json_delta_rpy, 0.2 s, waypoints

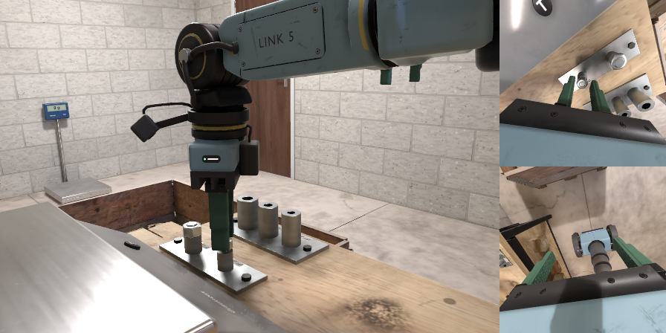R 416 67 216, 0 0 -100, 0 -100 0, 110. L 346 610 52, 1 1 -100, 68 -73 0, 28. Camera -22 892 251, 72 -65 -24, -67 -74 -3

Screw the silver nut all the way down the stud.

{"right": {"position": {"x": 0.0, "y": -0.1, "z": 0.0}}, "left": {"position": {"x": -0.3, "y": -0.4, "z": -0.2}, "rotation": {"roll": -0.5, "pitch": -0.1, "yaw": 30.0}}}
